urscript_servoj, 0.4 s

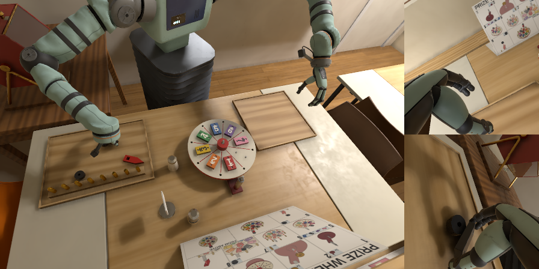R joints 1 75 -16 103 133 -137 -125, 238 -479 31, -4 15 -99, -98 -20 1, 65, tips 13 1 105, 18 78 105, 3 78 106. L joints 96 64 -99 86 -89 32 -157, 622 192 192, -7 -29 -96, -97 25 -1, 57, tips 13 -4 104, 18 -74 105, 4 -74 105. Torso joints 218. Base. Camera 765 -479 706, -40 39 -83, 62 78 7
servoj([0.0136, 1.3133, -0.2721, 1.7975, 2.3189, -2.3958, -2.1795]) # right
rq_move(51) # right
set_thumb([0.013, 0.001, 0.105]) # right
set_index([0.018, 0.078, 0.105]) # right
set_middle([0.003, 0.078, 0.106]) # right
servoj([1.6731, 1.1242, -1.7224, 1.5026, -1.5522, 0.5614, -2.7347]) # left
rq_move(73) # left
set_thumb([0.013, -0.004, 0.104]) # left
set_index([0.018, -0.074, 0.105]) # left
set_middle([0.004, -0.074, 0.105]) # left
set_torso([0.218])
set_base([0.000, 0.000, 0.0000])

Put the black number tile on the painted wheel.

servoj([0.0112, 1.3115, -0.2696, 1.7993, 2.3142, -2.3937, -2.1791]) # right
rq_move(74) # right
set_thumb([0.013, 0.004, 0.105]) # right
set_index([0.018, 0.074, 0.105]) # right
set_middle([0.003, 0.073, 0.106]) # right
rq_move(72) # left
